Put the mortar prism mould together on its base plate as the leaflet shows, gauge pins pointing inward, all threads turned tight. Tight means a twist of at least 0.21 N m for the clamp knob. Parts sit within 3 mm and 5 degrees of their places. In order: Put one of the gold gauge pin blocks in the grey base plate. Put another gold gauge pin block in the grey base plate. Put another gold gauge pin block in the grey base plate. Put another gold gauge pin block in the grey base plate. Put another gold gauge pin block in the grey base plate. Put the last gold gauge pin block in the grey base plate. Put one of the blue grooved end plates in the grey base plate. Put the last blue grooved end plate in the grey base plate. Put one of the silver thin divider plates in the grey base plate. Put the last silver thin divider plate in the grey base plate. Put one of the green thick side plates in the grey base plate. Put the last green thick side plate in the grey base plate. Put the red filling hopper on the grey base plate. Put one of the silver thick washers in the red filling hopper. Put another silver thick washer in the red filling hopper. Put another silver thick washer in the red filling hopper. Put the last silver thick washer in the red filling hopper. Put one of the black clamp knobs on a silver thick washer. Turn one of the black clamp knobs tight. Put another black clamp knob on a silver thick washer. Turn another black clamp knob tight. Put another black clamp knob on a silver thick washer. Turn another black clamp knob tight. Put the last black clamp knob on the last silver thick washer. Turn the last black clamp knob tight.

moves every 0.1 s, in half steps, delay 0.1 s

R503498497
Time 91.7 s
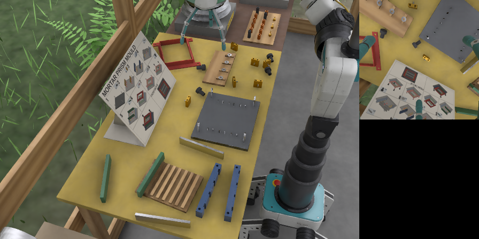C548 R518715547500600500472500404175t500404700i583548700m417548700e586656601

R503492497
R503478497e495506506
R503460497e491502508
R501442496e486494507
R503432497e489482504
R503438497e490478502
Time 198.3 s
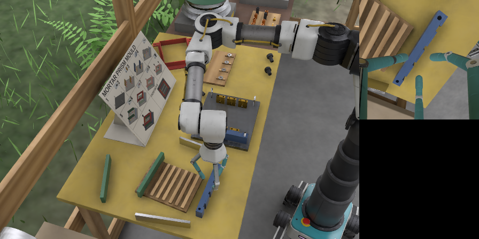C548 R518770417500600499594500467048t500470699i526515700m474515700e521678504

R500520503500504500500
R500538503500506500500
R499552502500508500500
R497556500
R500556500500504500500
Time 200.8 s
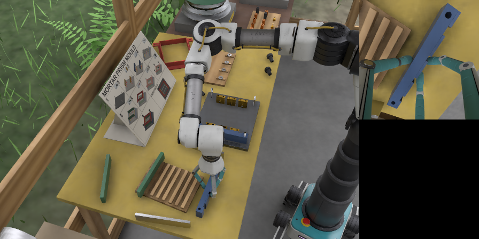C548 R518788418501600500593499462026t500479700i514512699m484512699e520682500

Rt500531487i472477484m529477485
Rt500532487i482477489m516478490
R502494501t500529489i485476490m513477491
Ri486475490m512476491
hold
Rt500530488i487475490m511475491
Ri488474490m510475491
Rt500531488i489474491m509475492
Ri490474491m508475492
R500488500i491474491m507475492
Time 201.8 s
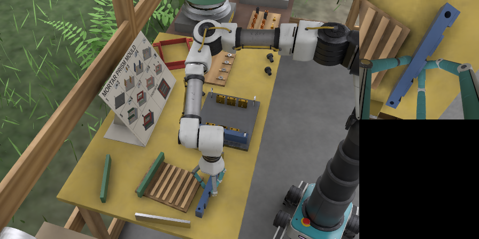C548 R518788417501600500593499463015t500478699i505509696m495509696e520682500

R500474500
R500452500t500532487i493473491m506474492
R503428500i494474492m505475493
R506418499i495475492m504476493
R508416499
R506434499
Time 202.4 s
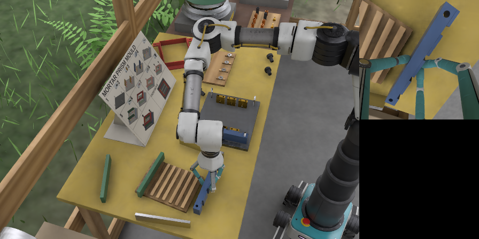C548 R517781418501600500593499462014t500475699i505506696m494506696e521680503

hold
hold
hold
hold
hold
Rt500536486i496476492m503477493
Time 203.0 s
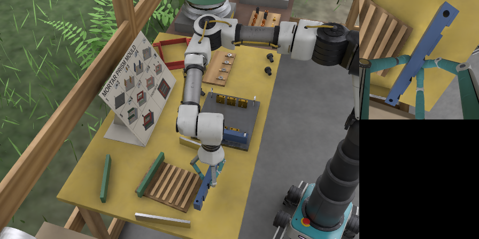C548 R517774418501600500593499462014t500475699i505506696m494506696e521679504

Re503514505
Re505524507
R504488501
Re505526507
Re505528507
hold
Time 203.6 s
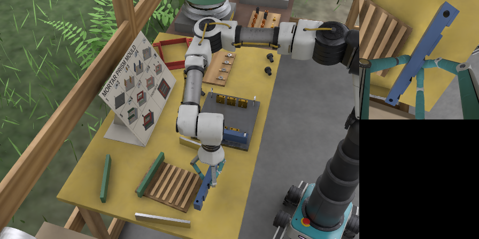C548 R517774417501600500593499462014t500475699i505506696m494506696e522682505

Re506530508
hold
Re506530505
Re506530505
Re507536504
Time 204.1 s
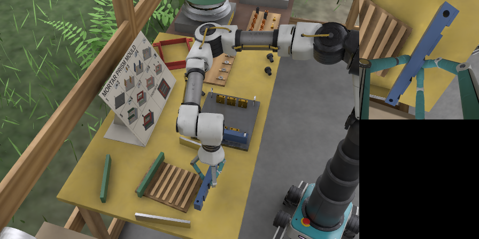C548 R517774418501600500593499463014t500475699i505506696m494506696e522688506

Re509536505
Re509534505
Rt500537485i496476493m503477494e510536503
Re512542502
Re513544500
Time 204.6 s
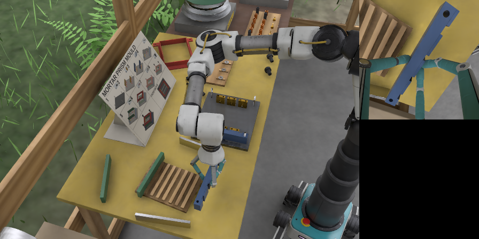C548 R518774418501600500593499463014t500475699i505506696m494506696e524696506

Re514548499
Re517552498
Re519558495
Re524564494
Re526568490
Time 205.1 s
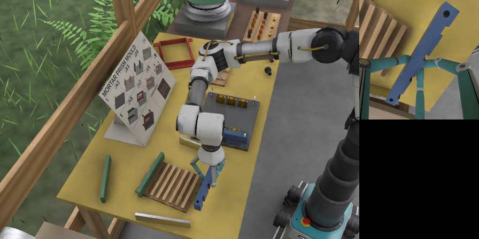C548 R518774417501600500593499463014t500475699i505506697m494506697e527707506

R506484505500504503500e522554495
R507482516500508503500e513518513
R512478533500514503500e505484535
R518474554500520503500
R524472569502526501500e511458574
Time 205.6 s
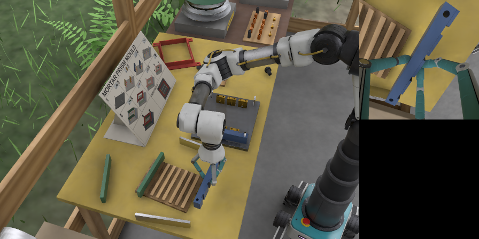C548 R518773420501600499591499459014t500475699i506506697m494506697e531716507

R524472577502528501500
R526472579503530503500e515434585
R526470579503530503500e518428585
R529468578502532501500
R529466581502532501500
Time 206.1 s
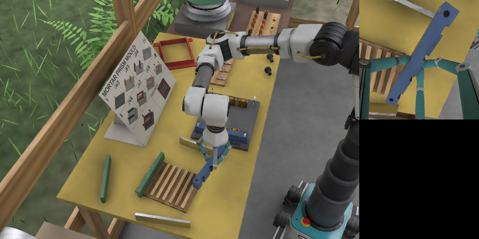C548 R522770435500600500581500442014t500475699i506506697m494506697e534705523

R528466585500534503500
R530462605502540504500
R535458625502548504500e612556587
R540454642503556503500e622520604
R543452649503558503500e634510605
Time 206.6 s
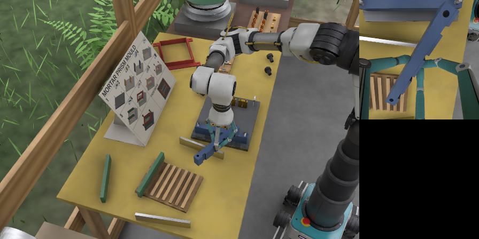C548 R528766454500600499563500423014t500476699i506506697m494506697e550713539

R543452652503558503500e645516591
R543452649503558503500e653528575
R544452648503558503500e655516566
R545454649503558503500e655504558
R545454649503558503500e654498547
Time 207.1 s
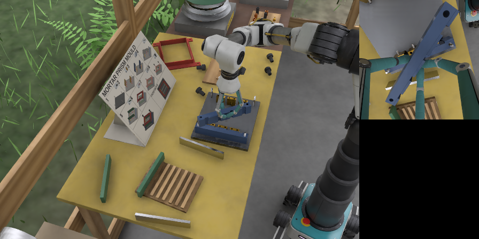C548 R536759486499600499526500404014t500476699i506506697m494506697e581718557

R544456648503558503500e650484541
R542458638503556503500e638478531
R539462628503552503500e621478520
R531480606503542503500e600490508
R525504583503534503500e582500498
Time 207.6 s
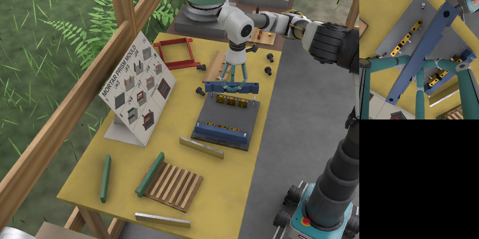C548 R544752516497600500486500401014t500475699i506506697m494506697e612716564

R518530554503522500500e562512491
R510550529503512500500e543516489
R505552509e527518489
R503544500e515514491
R501524496e505508497
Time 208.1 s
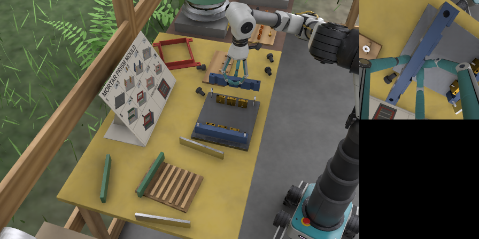C548 R548760528497600501470500404014t500475699i506506697m494506697e627718562

R501508496e497502500
Re493500502
hold
hold
R502494494504502501500
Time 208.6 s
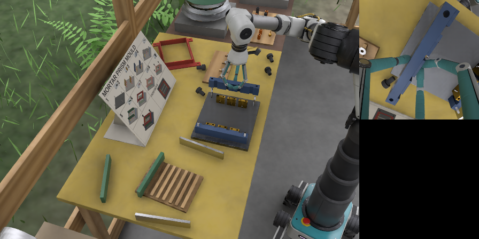C548 R547765528496600501470500404015t500476699i506506697m494506697e629720561

R501500493
R501504493507500501500
R499506492507500501500
R501506493
R502508494
